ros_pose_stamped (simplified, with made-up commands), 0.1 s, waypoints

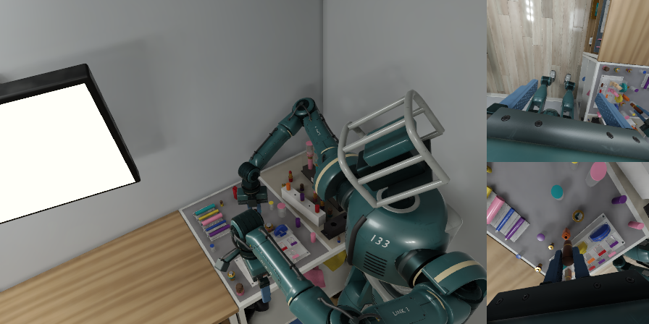R 269 -467 163, 0 0 -100, -93 38 0, 19. L 415 -38 385, 0 0 -100, 0 -100 0, 110. Base. Camera 560 550 1253, -21 -76 -62, -93 36 -13
right_pose: {position: {x: 0.2694, y: -0.4665, z: 0.1627}, orientation: {x: -0.557, y: 0.830, z: 0.001, w: 0.003}}
right_gripper: {position: 0.0193}
left_pose: {position: {x: 0.4148, y: -0.0381, z: 0.3855}, orientation: {x: -1.000, y: 0.000, z: 0.000, w: 0.000}}
left_gripper: {position: 0.1100}
base: {forward: 0.0000, left: 0.0000, turn_left: 0.000}

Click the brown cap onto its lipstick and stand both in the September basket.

right_pose: {position: {x: 0.2821, y: -0.4349, z: 0.1661}, orientation: {x: -0.602, y: 0.798, z: 0.007, w: 0.002}}
right_gripper: {position: 0.0149}
left_pose: {position: {x: 0.4148, y: -0.0380, z: 0.3851}, orientation: {x: -1.000, y: 0.000, z: 0.000, w: 0.000}}
base: {forward: -0.0002, left: 0.0000, turn_left: -0.001}
